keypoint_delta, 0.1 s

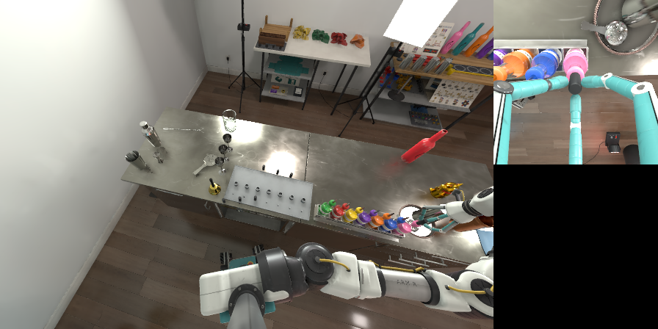R 818 895 207, 0 100 1, 70 0 -71, 20, tips 0 -18 199, 14 7 199, -13 7 199. Base. Camera 1146, -1 87 50, 100 1 0

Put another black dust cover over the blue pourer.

R487458509489500510510500489t500494500i507504500m493504500
